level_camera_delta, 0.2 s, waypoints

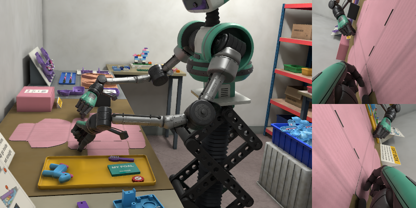R -331 492 1539, -51 84 -21, 17 -15 -98, 8, tips 17 30 107, 18 63 108, 6 43 74, -10 40 66, -22 39 60. L -264 491 1181, -54 84 4, 18 16 -97, 8, tips 17 -29 107, 18 -62 108, 6 -43 75, -10 -40 66, -21 -39 59. Base. Camera 495, 2 25 97, 100 -6 0

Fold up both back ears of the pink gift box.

R497503514500500499497t502502500i500499501m500500500r500500500l501500500 L495503520501500500497t502497499i500500500m500500501r500500500l500500500 B500500500
